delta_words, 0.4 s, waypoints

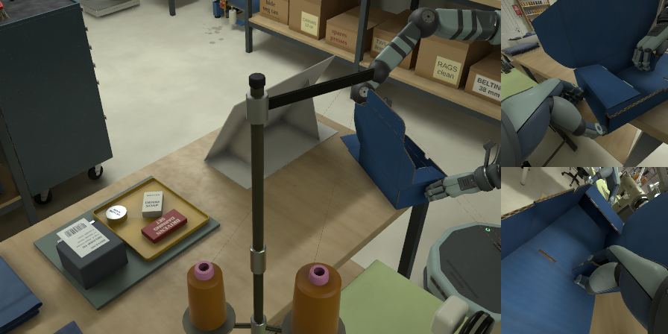R 369 975 1298, 7 100 0, 18 -1 -98, 0, tips 12 33 103, 17 42 103, 3 44 103, -11 45 101. L 503 933 1098, -19 80 57, 96 3 28, 62, tips 13 -2 105, 15 -75 105, 3 -77 105, -11 -78 102. Base. Camera 1808, -1 61 79, 100 1 0

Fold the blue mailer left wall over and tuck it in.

R right 2 down 22 away 4 tipaway 1 tipright 1t504529483i499485492m501494497r500498499 L left 10 down 2 tipnear 2 tipleft 2 close 15t500490500i502505500m500504499r500508500 B500500500
